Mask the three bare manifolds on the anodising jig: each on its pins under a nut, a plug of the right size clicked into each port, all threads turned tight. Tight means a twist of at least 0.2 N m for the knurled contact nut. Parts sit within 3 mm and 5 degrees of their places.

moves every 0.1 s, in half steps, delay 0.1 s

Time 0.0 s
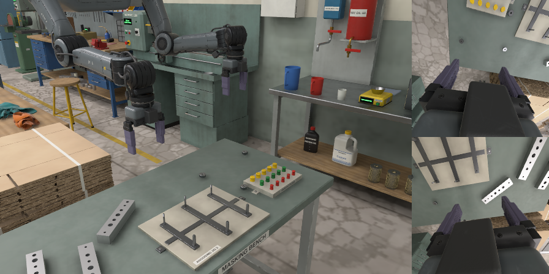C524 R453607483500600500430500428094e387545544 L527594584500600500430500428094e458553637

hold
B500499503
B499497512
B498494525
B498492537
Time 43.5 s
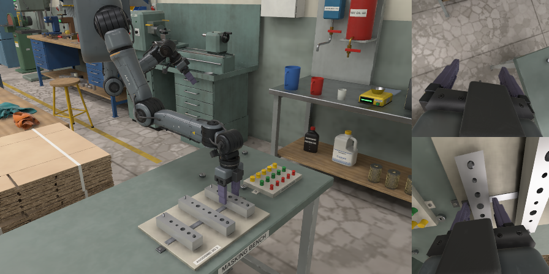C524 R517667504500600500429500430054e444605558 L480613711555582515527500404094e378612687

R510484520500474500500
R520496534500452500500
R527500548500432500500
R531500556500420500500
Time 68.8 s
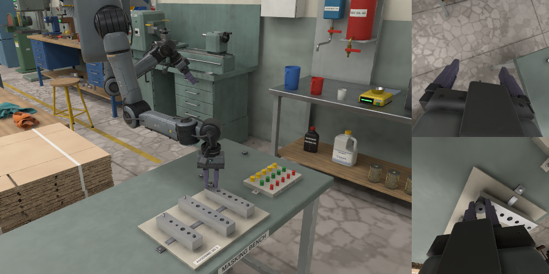C524 R501664520499600500598501480024e430611570 L481613711555582515527500404094e378612687

R498500498500614500500
R498500498500614500500
R498500498500614500500
R498500500500614500500
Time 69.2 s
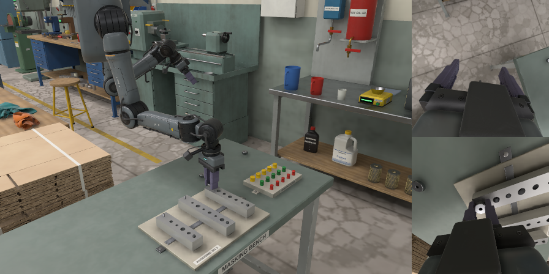C524 R502664520500600501546501411024e427611570 L481613711555582515527500404094e378612687

R496500500500614500500
R496500500500614500500
R496500500500614500500
R496500500500614500500
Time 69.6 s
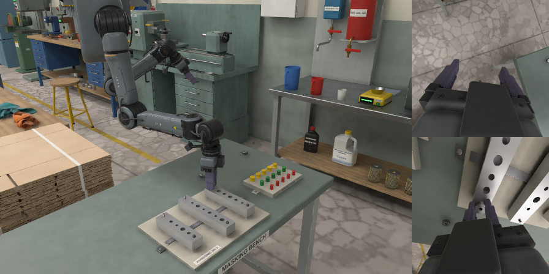C524 R502664519500600501461501408024e426611569 L481613711555582515527500404094e378612687

R498500502500614500500
R498500502500612500500
R498500502500612500500
R498500502500614500500
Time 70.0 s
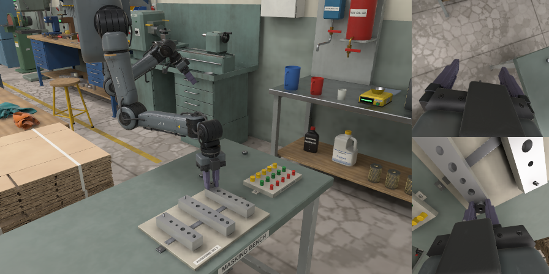C524 R502664519501600500404501472024e426611566 L481613711555582515527500404094e378612687

R498500502500614500500
R498500502502614500500
R500500502502614500500
R500500502502614500500
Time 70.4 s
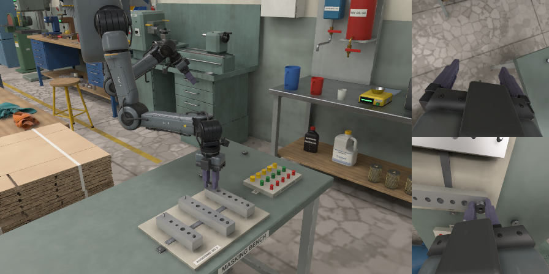C524 R501664519500600499418501557024e429610563 L481613711555582515527500404094e378612687

R500500502500614500500e514494486
R500500502500614500500e506498494
R500500500502614500500e502500498
R500500500500614500500e500502500
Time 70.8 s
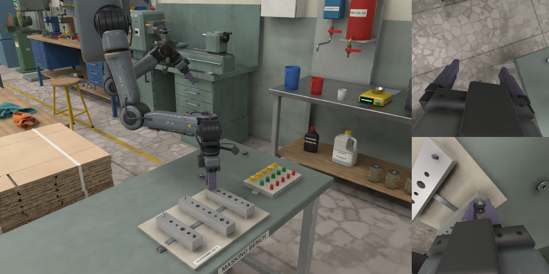C524 R501664519500600499491501600024e431609560 L480613711555582515527500404094e378612687

R500500500500614500511e502500500
R500500500500616500500e504500498
R500500500500608500500e504500496
R500500498500566500500
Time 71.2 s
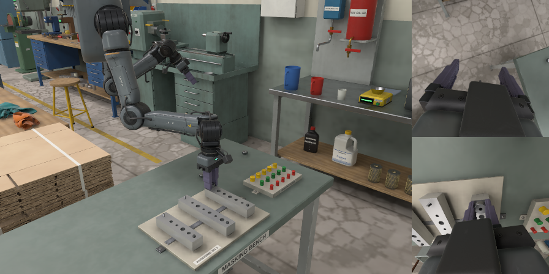C524 R501664520500600500571501570024e431609559 L481613711555582515527500404094e378612687

hold
R500500502500502500500
R500502502
hold
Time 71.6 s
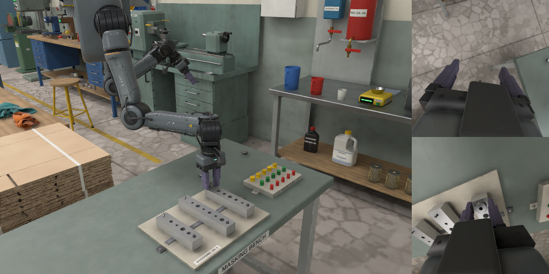C524 R501664520500600500583501555035e432608559 L480613711555582515527500404094e378612687

hold
hold
R500500500500452500500
R500500500500402500500
R498500500500388500500
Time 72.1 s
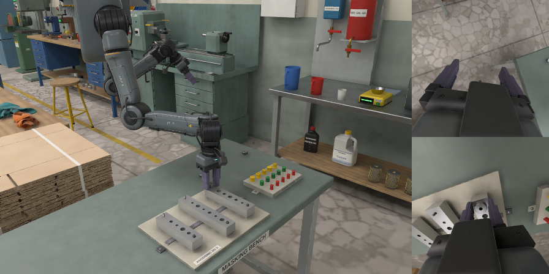C524 R501664519500600500574501567035e431609560 L481613711555582515527500404094e378612687

R500500500500388500500
R500498500500388500500
R500500500500388500500
R500500500500386498500
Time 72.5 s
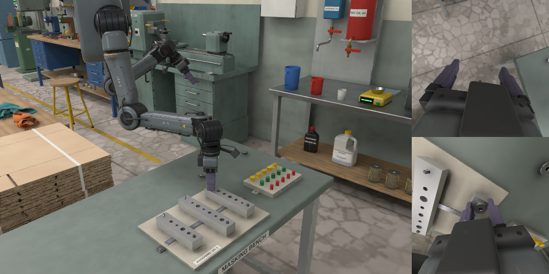C524 R501664520499600499496501600035e427610563 L481613711555582515527500404094e378612687

R500500500502386498500
R500500500500388500500
R502500500500388500500
R500500500500388500500
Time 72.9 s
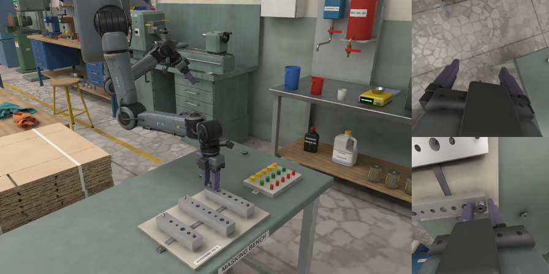C524 R501664520500600500420500560035e426611567 L480613711555582515527500404094e378612687

R500500500500388500500
R500500500500388500500
R500500500500388500500
R500500500500386500500
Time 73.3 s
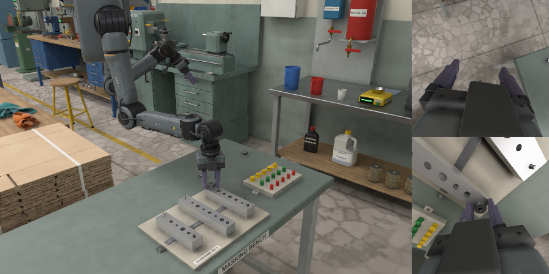C524 R501664520500600500403500477035e426611570 L480613711555582515527500404094e378612687

R500500500500386500500
R500500500500388500500
R500500500500388500500
R500500500500388500500
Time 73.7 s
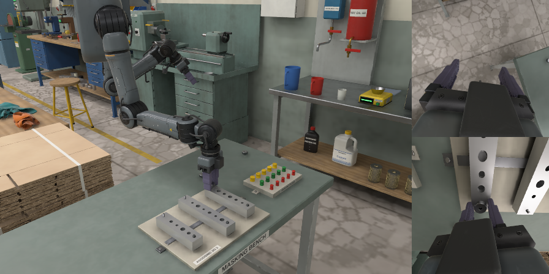C524 R501664519500600500455500411035e427611571 L480613711555582515527500404094e378612687

R500500500500388500500e528496498
R500500500500386500500
R500498500500386502500
R500500500500388502500
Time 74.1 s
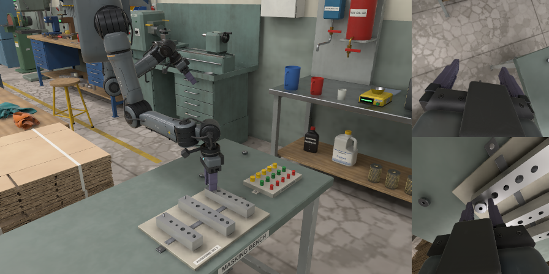C524 R501664520500600500540500409035e432610570 L480613711555582515527500404094e378612687

R502500500500388500500
R500500500500388500500e518494494
R500500500500388500500e510496498
R500500500500386500500e504498498
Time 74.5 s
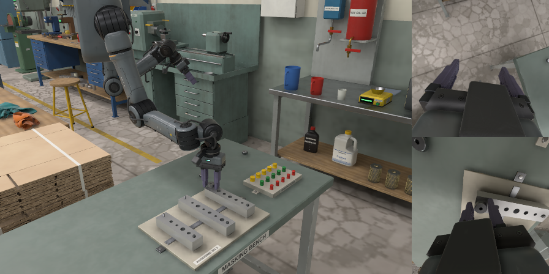C524 R501664520500600500596500472035e437609568 L481613711555582515527500404094e378612687

R500500500500386500465e500498500
R500500500500388500500e496500502
R500500500500396500500e496502502
R500500500500436500500
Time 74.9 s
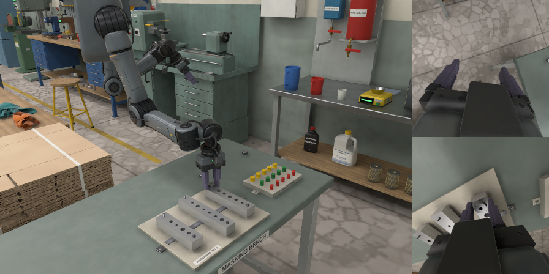C524 R501664519500600500583500556035e437609568 L481613711555582515527500404094e378612687

R500500500500478500500
hold
hold
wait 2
R500500500500548500500
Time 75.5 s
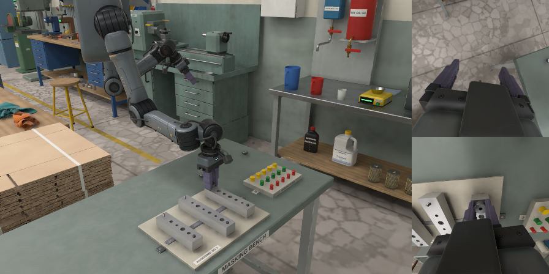C524 R501664520500600500563500577024e437609568 L480613711555582515527500404094e378612687

R500500500500598500500
R498500500500612500500
R498500500500614500500
R498500500500614500500
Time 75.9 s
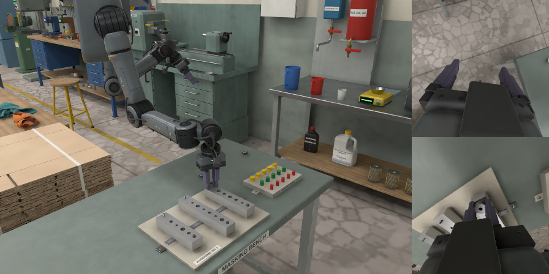C524 R501664520500600500595500530024e434610570 L480613711555582515527500404094e378612687

R498500500500614500500
R498500500500614500500
R498500500500614500500
R498500500502614500500
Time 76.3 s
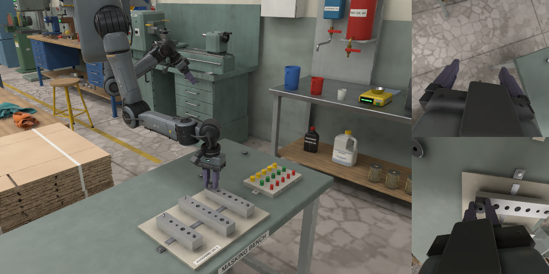C524 R501664520500600500584500445024e429611571 L481613711555582515527500404094e378612687

R498500500502614500500
R498500500500612500500
R498500500500612500500
R498500500502614500500
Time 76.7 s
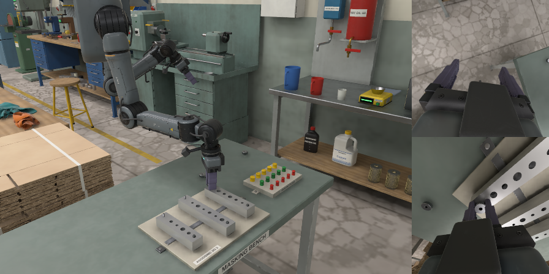C524 R501664520500600500512500401024e426611570 L481613711555582515527500404094e378612687

R498500500502614500500
R498500500500614500500
R498500500500612500500
R498500500500612500500
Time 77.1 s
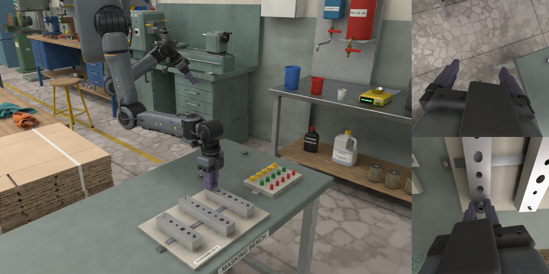C524 R501664519500600500430500428024e425611568 L481613711555582515527500404094e378612687

R498500500500612500500
R498500500500614500500
R498500500500614500500
R498500500500612500500
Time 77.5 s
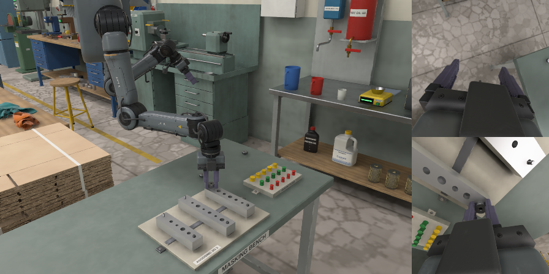C524 R501665519500600500400500507024e427611565 L481613711555582515527500404094e378612687

R498500500500608500500
R498500500500482500500
hold
hold
